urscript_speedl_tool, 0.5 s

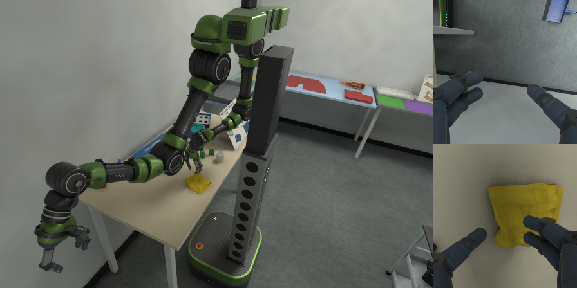R -85 935 1104, 9 99 -8, 75 -12 -65, 45, tips 0 -32 145, 12 31 147, -12 31 147. L -367 643 373, 0 100 0, -35 0 -94, 55, tips 0 37 146, 12 -36 147, -12 -35 147. Base. Camera 1014, 3 56 83, 100 -6 0

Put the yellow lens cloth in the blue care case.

speedl(in_tool([-0.005, -0.002, 0.025, -0.02, -0.01, 0.00]), a=5) # right
rq_move(164) # right
set_thumb([0.000, 0.000, 0.000]) # right
set_index([0.000, 0.000, 0.000]) # right
set_middle([0.000, 0.000, 0.000]) # right
speedl(in_tool([0.000, 0.000, 0.000, 0.00, 0.00, 0.00]), a=5) # left
rq_move(143) # left
set_thumb([0.000, 0.000, 0.000]) # left
set_index([0.000, 0.000, 0.000]) # left
set_middle([0.000, 0.000, 0.000]) # left
set_base([0.000, 0.000, 0.000])
